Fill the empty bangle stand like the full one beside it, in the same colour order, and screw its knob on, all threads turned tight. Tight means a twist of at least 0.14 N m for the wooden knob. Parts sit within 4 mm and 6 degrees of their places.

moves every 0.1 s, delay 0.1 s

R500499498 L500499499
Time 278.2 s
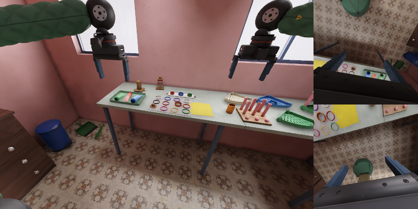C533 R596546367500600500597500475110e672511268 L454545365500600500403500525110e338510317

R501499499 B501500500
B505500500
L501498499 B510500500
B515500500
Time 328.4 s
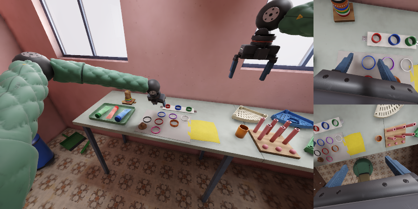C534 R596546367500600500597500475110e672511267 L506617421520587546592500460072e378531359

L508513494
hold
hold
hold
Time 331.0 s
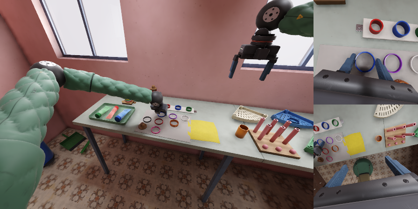C534 R596546367500600500597500475110e672511267 L509634420521587546591500459059e383540363

hold
L499484499e505493501
L498468499e502484498
L494452502
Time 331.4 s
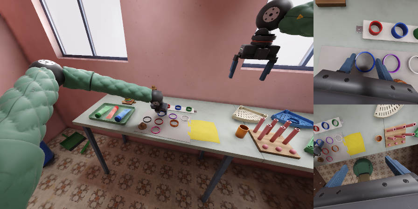C534 R596546367500600500597500475110e672511267 L509630420521586546591500460059e383539363

L487447507
L476448515500499500500
L465456523500498500500
L454468530500498500500e477494485
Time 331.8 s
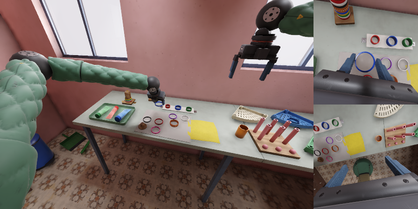C534 R596546367500600500597500475110e672511267 L502610424520587546592500460059e377530358

L449480533500497500500e476499485
L445490535500497500500e478506487
L444495537500497500500e479510488
L445497536500497500500e484510491
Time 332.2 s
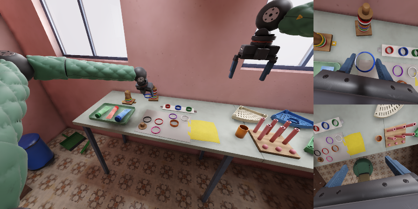C534 R596546367500600500597500475110e672511267 L482603438519587546593499464059e365529350

L444498537501497501500e486510492
L444498536501497501500e489510494
L444499536501497500500e490512495
L447498535500497500500e495509498
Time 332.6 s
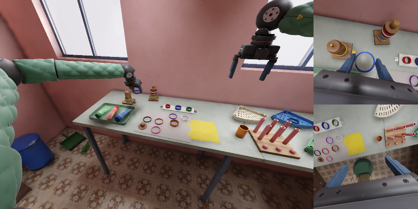C534 R596546367500600500597500475110e672511267 L459603454516587547595500467059e357532345

L450498532e498508500
L461498526500498500500
L470498519501498500500
L486498509
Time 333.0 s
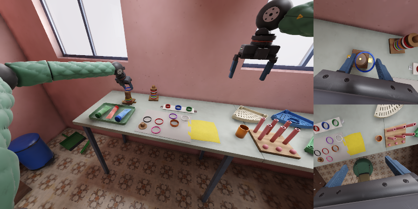C534 R596546367500600500597500475110e672511267 L440603467515587547595499470059e353535342

hold
hold
hold
hold
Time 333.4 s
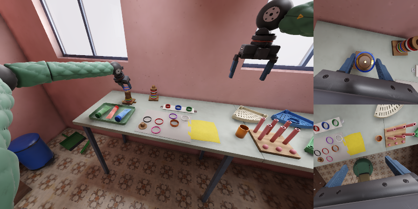C534 R596546367500600500597500475110e672511267 L437603469515587548596500471059e352536342

hold
L502497498
hold
L502497498
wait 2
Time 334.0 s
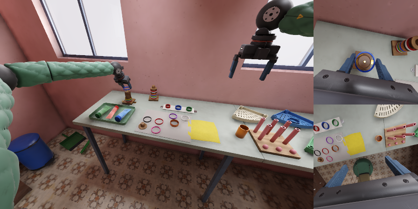C534 R596546367500600500597500475110e672511267 L438603468515587548596500471059e352536342

hold
L501511498
L501524498e509508510
L500533499
L500533499
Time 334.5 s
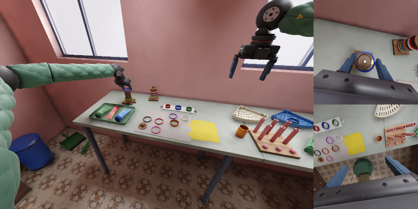C534 R596546367500600500597500475110e672511267 L438608468515587548596500471059e352537343

L500532498
L501526498
L501515499
L501506498500500500513
